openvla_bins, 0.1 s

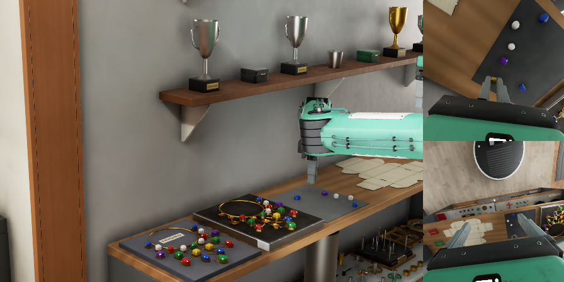R 581 -108 1739, -2 96 27, -71 18 -68, 110. L 298 110 1946, -2 96 27, -36 24 -90, 14. Camera 671, 2 -96 -27

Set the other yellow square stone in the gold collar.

128 128 128 128 128 128 255 121 127 114 128 133 130 0
